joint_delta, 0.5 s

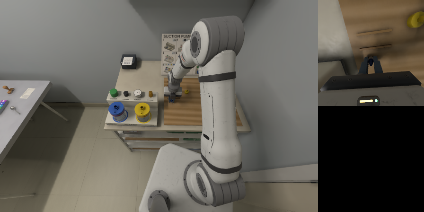R joints -32 39 113 0 29 15, 476 259 27, -1 0 -100, 29 -96 0, 15. Torso joints 530. Base. Head 20 57. Camera -10 174 717, 50 19 -84, 35 -94 0

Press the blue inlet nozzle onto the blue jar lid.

R458410507500584542485 B500500500
